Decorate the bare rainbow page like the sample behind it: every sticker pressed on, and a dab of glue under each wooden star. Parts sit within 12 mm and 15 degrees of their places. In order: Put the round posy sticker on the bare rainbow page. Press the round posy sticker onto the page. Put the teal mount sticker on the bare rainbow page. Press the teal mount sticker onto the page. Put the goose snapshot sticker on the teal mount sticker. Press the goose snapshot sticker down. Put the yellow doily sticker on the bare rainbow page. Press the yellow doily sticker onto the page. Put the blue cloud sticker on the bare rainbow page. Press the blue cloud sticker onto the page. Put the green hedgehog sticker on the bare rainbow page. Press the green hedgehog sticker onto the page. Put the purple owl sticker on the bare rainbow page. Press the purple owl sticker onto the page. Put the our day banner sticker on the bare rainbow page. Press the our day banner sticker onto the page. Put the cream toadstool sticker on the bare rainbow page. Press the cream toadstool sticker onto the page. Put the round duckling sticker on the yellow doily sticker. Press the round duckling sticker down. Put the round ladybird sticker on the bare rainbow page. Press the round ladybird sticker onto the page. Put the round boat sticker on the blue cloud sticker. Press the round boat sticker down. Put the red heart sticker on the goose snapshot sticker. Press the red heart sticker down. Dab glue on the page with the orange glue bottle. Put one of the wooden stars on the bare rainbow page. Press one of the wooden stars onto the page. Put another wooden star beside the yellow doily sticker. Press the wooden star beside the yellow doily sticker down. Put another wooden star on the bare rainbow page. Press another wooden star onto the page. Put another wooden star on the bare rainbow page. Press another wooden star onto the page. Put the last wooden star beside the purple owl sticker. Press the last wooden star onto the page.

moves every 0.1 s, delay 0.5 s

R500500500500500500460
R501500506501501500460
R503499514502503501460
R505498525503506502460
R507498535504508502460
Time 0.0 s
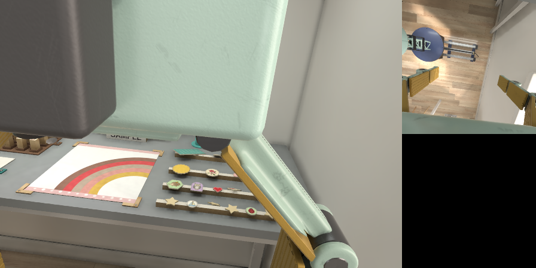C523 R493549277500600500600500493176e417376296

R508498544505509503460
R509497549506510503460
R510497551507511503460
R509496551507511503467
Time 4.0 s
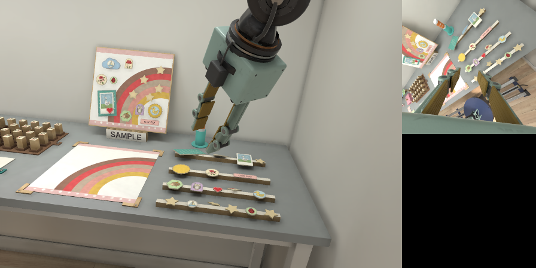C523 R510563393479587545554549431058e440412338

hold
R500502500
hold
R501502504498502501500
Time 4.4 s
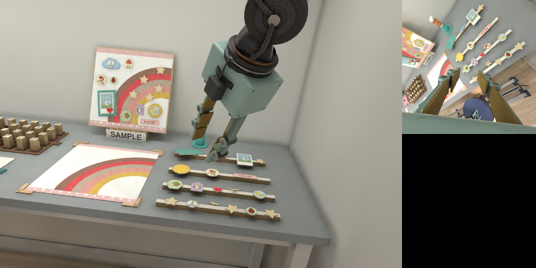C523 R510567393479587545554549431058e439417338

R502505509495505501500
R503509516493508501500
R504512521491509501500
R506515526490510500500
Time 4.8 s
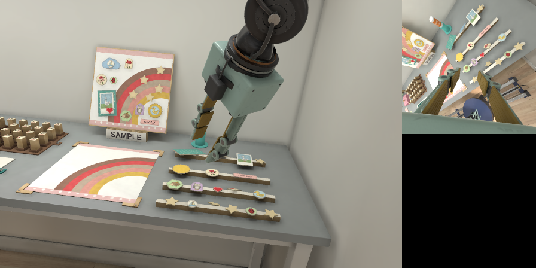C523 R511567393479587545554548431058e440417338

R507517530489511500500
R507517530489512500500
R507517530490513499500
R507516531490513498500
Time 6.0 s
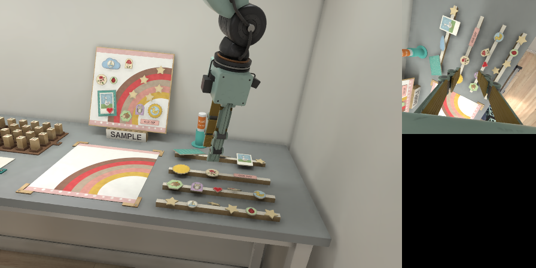C523 R517585426492599513512514402058e440429372

R502512502
R502508499
R502505499
hold
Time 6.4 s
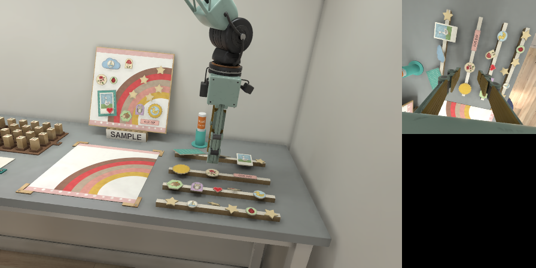C523 R519594435498600501495501400058e441438384

hold
hold
R500509499
R501518497
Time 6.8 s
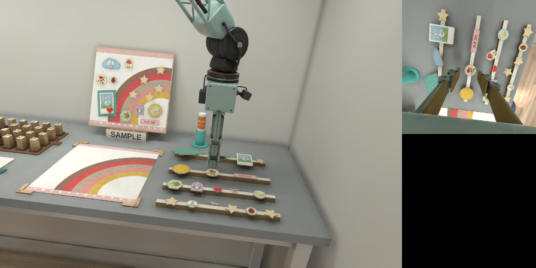C523 R520598436499600500492500400058e442440386

R501522497500501499500
R500518497
R500512499
R500507500
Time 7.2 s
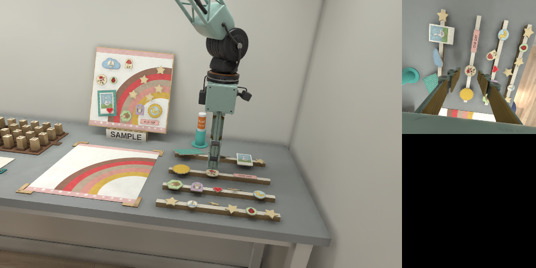C523 R520599435500600500492500400058e443440386

hold
hold
hold
R500500500500500500481
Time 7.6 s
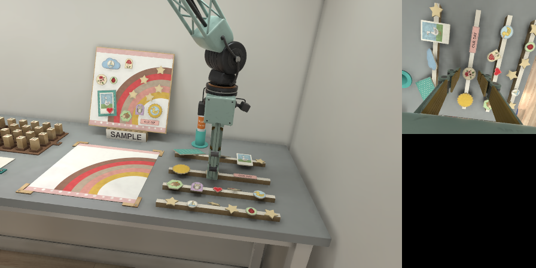C523 R520608434500600500492500400058e445444387

hold
hold
hold
hold
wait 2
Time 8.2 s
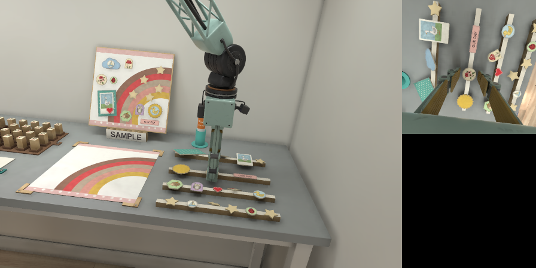C523 R520608434500600500492500400058e446444387

R500500500500500500496
R500500500
hold
hold
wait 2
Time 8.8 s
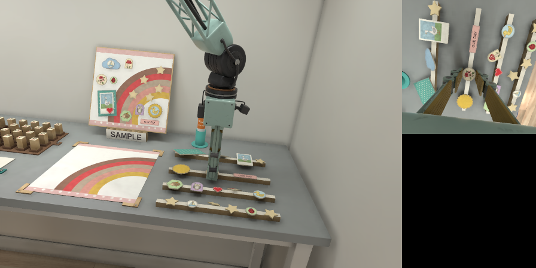C523 R520608434500600500492500400042e446444387

R500491500
R498482500
R488477501
R477481503
R463486505
R452493506
R447498507
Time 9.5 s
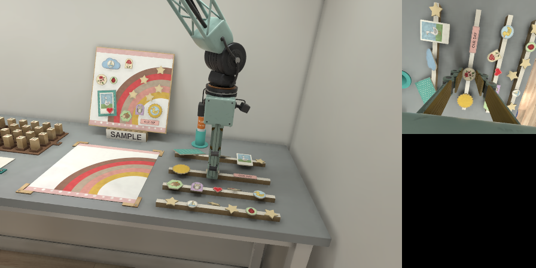C523 R520604434501600500492500400042e444442386

R447499506
R447500506
R447500507
R447500507
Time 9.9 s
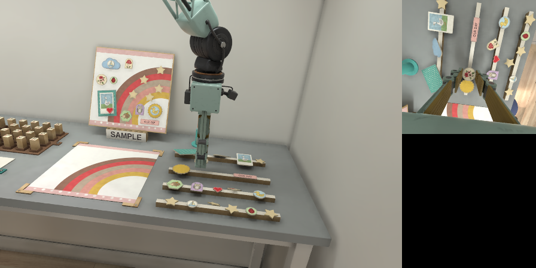C523 R505598436502600501491501400042e434431387

R447501507
R447501507
R447500507
R447500507
